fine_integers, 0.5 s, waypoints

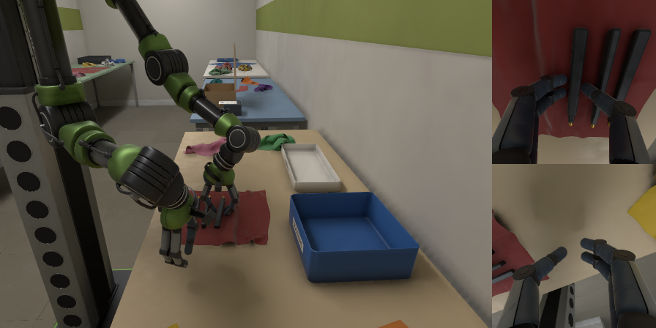R 349 -399 73, 0 0 -100, -39 -92 0, 20, tips 0 -19 146, 12 18 147, -12 18 147. L 421 -136 19, 0 0 -100, -99 10 0, 22, tips 0 20 145, 12 -19 146, -12 -19 146. Base. Camera 455 -946 524, 5 91 -40, 100 -5 0
34872,-39944,7284,-30736,6291,-65,1968,0,-1895,14569,1152,1802,14674,-1151,1765,14683,42089,-13637,1948,21039,-23318,-46,2175,0,2002,14549,1151,-1900,14624,-1152,-1866,14640,0,0,0

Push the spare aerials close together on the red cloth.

34870,-39943,7283,-30735,6290,-66,2024,0,-1928,14496,1152,1776,14723,-1152,1859,14626,42052,-13679,1780,21039,-23318,-23,1277,0,1568,14555,1152,-1575,14627,-1152,-1433,14643,-6,11,1
